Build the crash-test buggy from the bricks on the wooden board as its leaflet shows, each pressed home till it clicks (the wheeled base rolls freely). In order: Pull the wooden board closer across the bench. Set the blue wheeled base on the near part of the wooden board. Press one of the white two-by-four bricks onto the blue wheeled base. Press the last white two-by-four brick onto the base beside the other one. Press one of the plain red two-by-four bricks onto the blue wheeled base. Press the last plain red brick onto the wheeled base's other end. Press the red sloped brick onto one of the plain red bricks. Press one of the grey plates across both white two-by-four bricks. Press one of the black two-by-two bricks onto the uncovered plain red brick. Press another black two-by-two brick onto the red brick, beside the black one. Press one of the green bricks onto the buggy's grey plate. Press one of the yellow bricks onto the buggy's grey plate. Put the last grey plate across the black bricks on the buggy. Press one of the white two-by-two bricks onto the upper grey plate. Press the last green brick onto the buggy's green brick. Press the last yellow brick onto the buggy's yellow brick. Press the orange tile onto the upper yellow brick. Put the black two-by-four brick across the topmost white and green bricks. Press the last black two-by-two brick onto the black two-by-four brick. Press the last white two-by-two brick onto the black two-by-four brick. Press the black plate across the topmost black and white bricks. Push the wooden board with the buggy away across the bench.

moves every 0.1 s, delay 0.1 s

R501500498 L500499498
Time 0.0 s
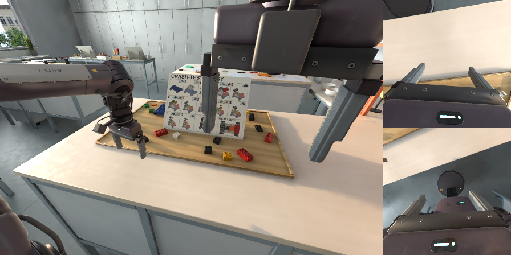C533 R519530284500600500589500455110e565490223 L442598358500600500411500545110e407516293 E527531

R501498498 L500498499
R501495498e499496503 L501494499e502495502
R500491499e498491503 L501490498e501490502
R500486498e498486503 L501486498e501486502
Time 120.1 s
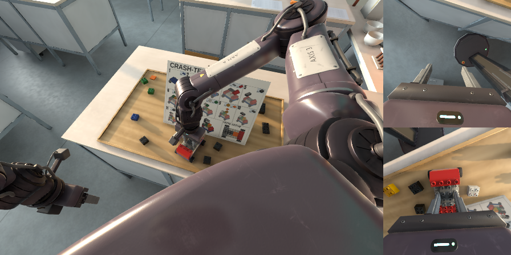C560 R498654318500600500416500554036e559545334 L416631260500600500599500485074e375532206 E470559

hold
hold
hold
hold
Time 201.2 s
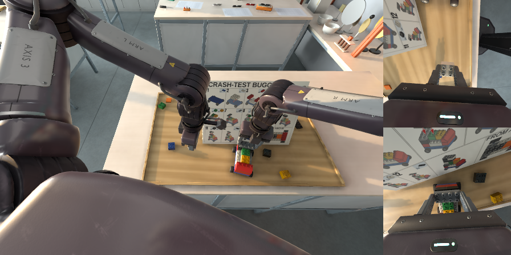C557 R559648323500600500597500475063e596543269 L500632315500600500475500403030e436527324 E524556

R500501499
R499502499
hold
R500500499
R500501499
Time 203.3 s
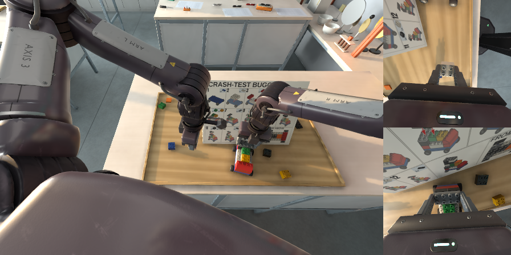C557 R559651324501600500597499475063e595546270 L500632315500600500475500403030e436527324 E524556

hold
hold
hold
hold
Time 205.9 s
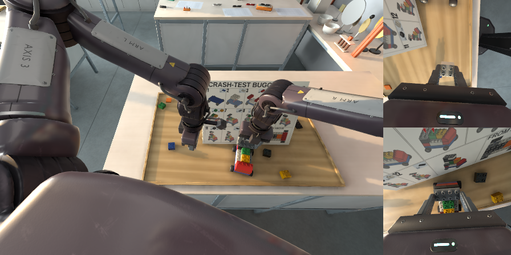C557 R559649323500600500597500475063e597544269 L500632315500600500475500403030e436527324 E524556

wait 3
R500500499
R501501498
hold
R500501498
hold
R500501498
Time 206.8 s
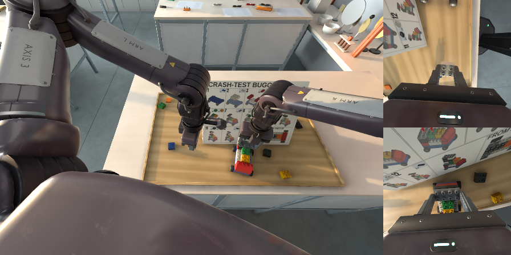C557 R559649323500600500597500475063e597545269 L500632315500600500475500403030e436527324 E524556

R500504498e498500502
R500507498
R500513498
R500518498
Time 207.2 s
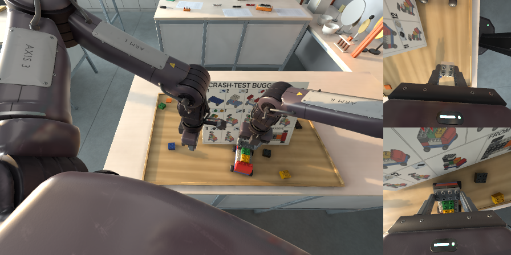C557 R559650323500600501597500475063e596545269 L500633315500600500475500403030e436527324 E524556

R500516498
hold
hold
hold
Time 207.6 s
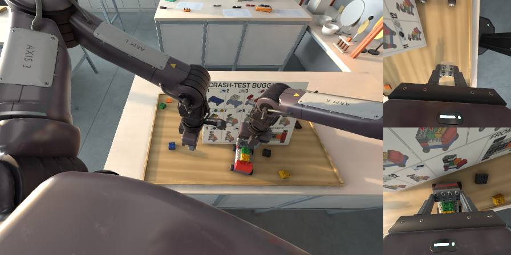C557 R559652324500600501597500475063e596546271 L500633316500600500475500403030e437528325 E524556

hold
hold
hold
R500504497
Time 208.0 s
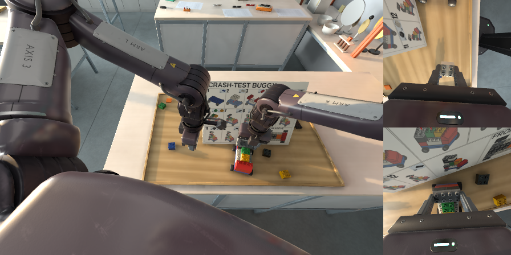C557 R559653324500600500597500475063e596547270 L500633315500600500475500403030e436527325 E524556

R500500498500500500511
R500498499
R500497499
hold
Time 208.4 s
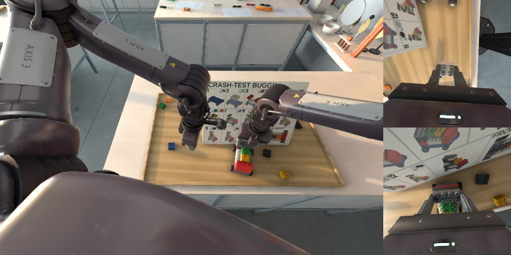C557 R559653323500600500597500475063e596547269 L500633315500600500475500403030e436527324 E524556

hold
hold
hold
hold
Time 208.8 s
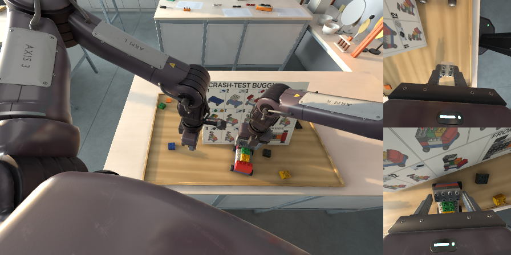C557 R559652323500600500597500475074e596546269 L500633315500600500475500403030e436527324 E524556

hold
hold
hold
R500492498
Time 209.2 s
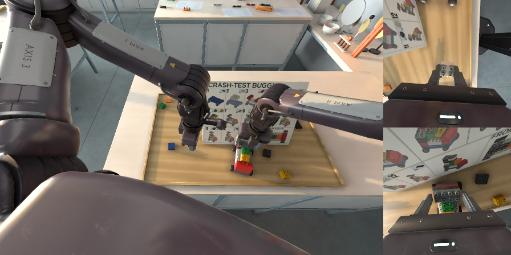C557 R559652323500600500597500475074e596546269 L500633315500600500475500403030e436527324 E524556

R500485499
R501486501
R501492502
hold
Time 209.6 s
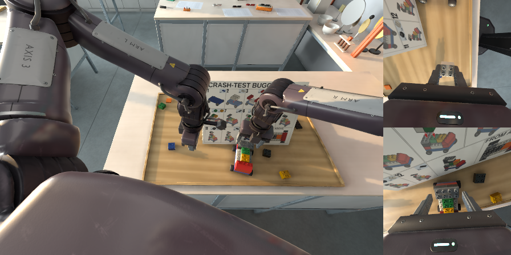C557 R559648324500600500597500475074e596544269 L500633315500600500475500403030e436527324 E524556

hold
hold
R500499498500500500463
hold
R500500499
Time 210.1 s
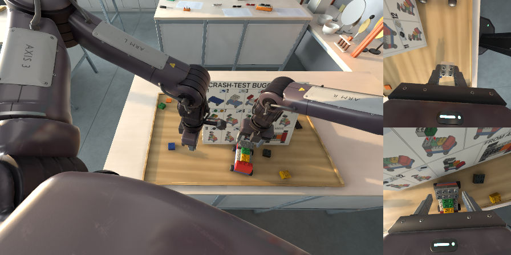C557 R559647324500600500597500475074e596544269 L500633315500600500475500403030e436527324 E524556

R500500499
hold
hold
hold
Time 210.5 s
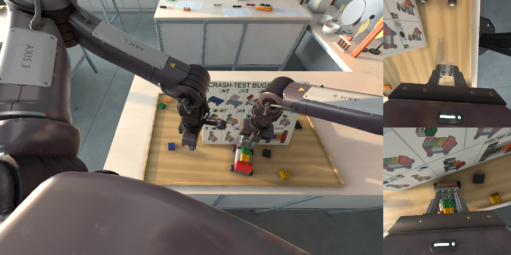C557 R559647324500600500597500475037e596544269 L500633315500600500475500403030e436527324 E524556

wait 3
R500505499
R500510499
R500510498
R500511497e496504503
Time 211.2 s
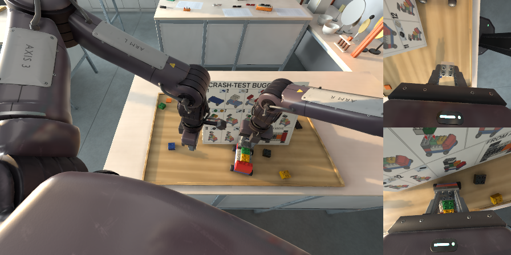C557 R559649325500600500597500475037e596545269 L500633315500600500475500403030e436527324 E524556

R500514497
R500517497
R500518497
hold
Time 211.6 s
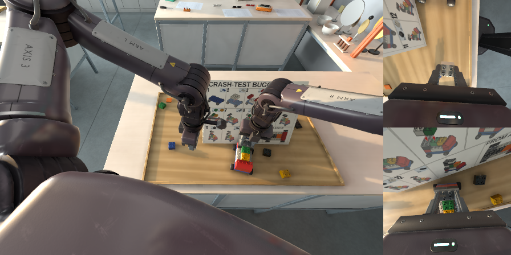C557 R560649326500600501597500475037e596544271 L500632316500600500475500403030e436527325 E524556

hold
hold
hold
R499511495
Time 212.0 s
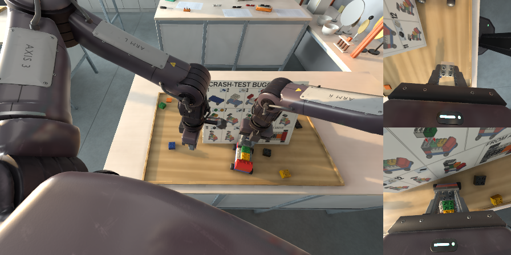C557 R560649326500600501597500475037e595544271 L500632316500600500475500403030e437527325 E524556

R499505495
R500499497
R500494497
R500492497
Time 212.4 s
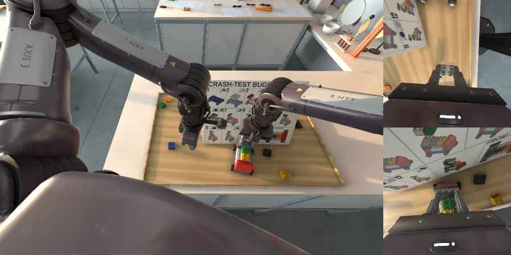C557 R559648325500600500597500475037e595544269 L500632315500600500475500403030e436527324 E524556

R499495497
hold
hold
R505491496500499500511
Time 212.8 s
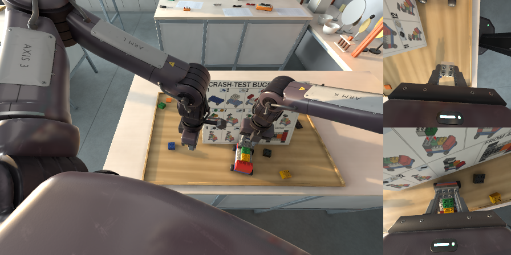C557 R559646324500600500597500475037e596543269 L500632315500600500475500403030e436527324 E524556

R511484492500497500500 L502500499
R522487484500495501500 L510501500
R533494475500492501500e524490477 L520502501
R540501471500490500500e525492474 L532504503
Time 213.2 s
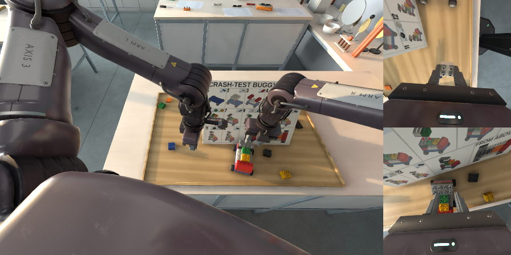C557 R564642320500600500598500479038e602540264 L502632315500600500475500403030e438527324 E524556

R541507471500489500500e523497474 L540505505
R539513472500489500500e521500474 L545506506
R537516473500490500500e519504475 L547506506
R535517474500491500500e519513474 L547506506
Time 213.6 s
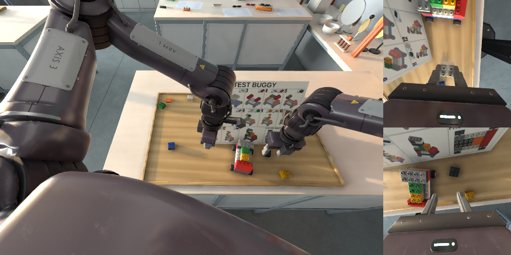C557 R581645309499600500600501495048e612537252 L518635318500600500475500403030e453529326 E524556

R532518475500492499500e516517477 L547505507
R527516479500494499500e514518478 L547505507
R522513484500496500500e509516484 L546506506
R515510488500497500500 L542506506
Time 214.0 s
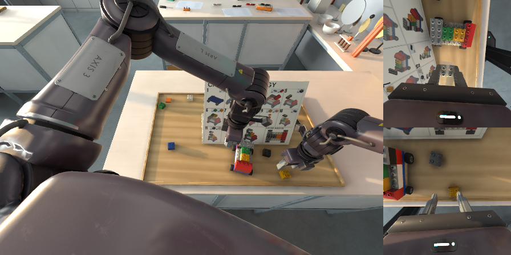C557 R595653299499600500600500507048e619543240 L539637321500600499475499403030e473533323 E524556

R508506493 L536506506
R502501497 L527508505
L518511503
R498499499 L509511501
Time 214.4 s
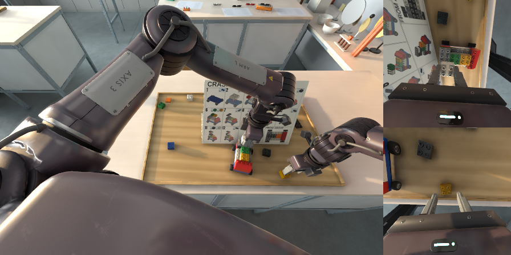C557 R600656296499600500599501510048e621545236 L555641324499600500475499403030e488538317 E524556

L502508500
L499504500
hold
hold
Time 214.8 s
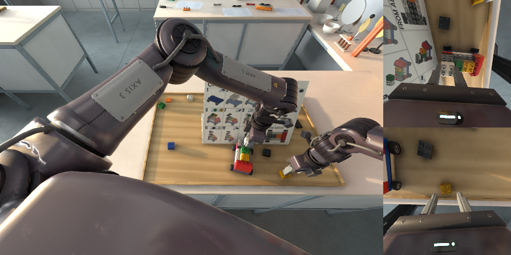C557 R600656295499600500599501510048e621545236 L559644324500600500475500403030e491541315 E524556

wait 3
R498498501 L497499499
R497498501
hold
hold
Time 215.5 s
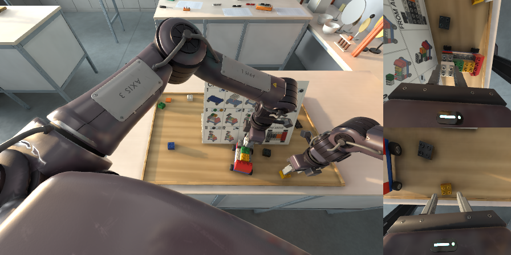C557 R600655296499600500600501510048e621545236 L558644324500600500475500403030e491541315 E524556

hold
R498508500500498500500 L497502500
R496516501500497500500 L496505501
R496518501 L496504502
R497517501
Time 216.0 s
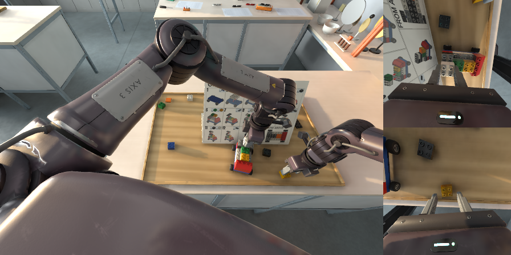C557 R599659296499600500599501512048e620547238 L558646325500600500475500403030e491542315 E524556

R499514499e498513505
R499511499500500499471e498513503 L499499498
R499506499e499510501
R498502499e498504504
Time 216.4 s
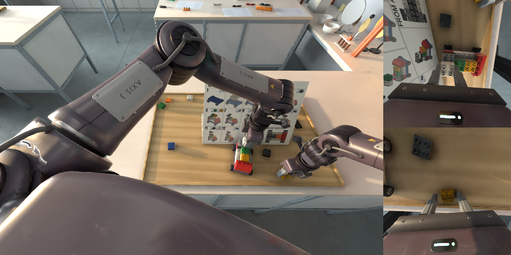C557 R599667296500600500599500513048e620553240 L558647325500600500475500403030e491543315 E524556

hold
R499499500
hold
hold
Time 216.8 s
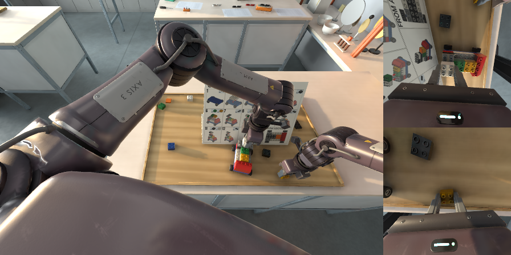C557 R599668297500600500599500513031e620554240 L558647325500600500475500403030e491543315 E524556

hold
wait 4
L498501499
L499502499
L499502499
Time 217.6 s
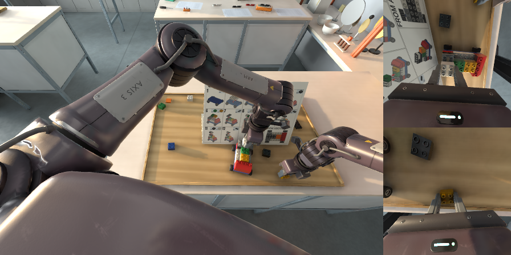C557 R599668297500600500599500513031e620554240 L558648325500600500475500403030e491543315 E524556

L498502499
L498504500
L498507500
L498509499
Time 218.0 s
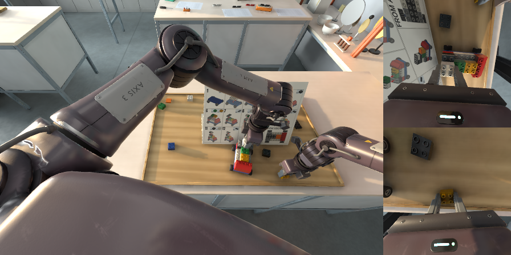C557 R599668297500600500599500512031e620554240 L558649325500600500475500403030e492544315 E524556

L498510499
L498510499
hold
hold
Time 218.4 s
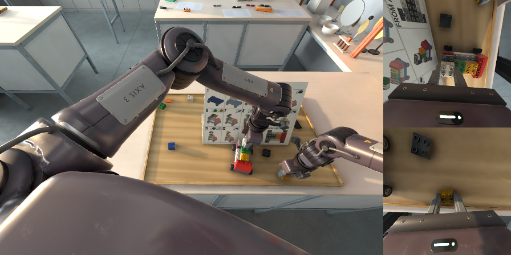C557 R600668297500600500599500512031e620554241 L559649326500600500475500403030e493545316 E524556

hold
hold
hold
hold
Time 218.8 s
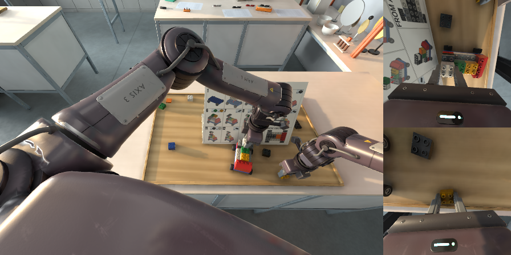C557 R600668297500600500599500513031e620554241 L559649326500600500475500403030e493545316 E524556

L498506498
L498502499500500500511
L498501499
L498500499
